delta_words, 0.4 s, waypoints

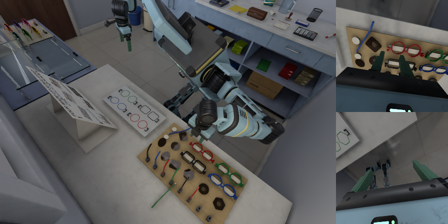R -228 589 960, 0 100 0, -52 0 86, 110. L 179 696 379, 0 100 1, 71 1 -71, 40. Base. Camera 793, 5 80 60, 100 -6 0

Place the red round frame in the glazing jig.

R right 0 tipaway 0 L right 38 down 23 near 28 ccw 2
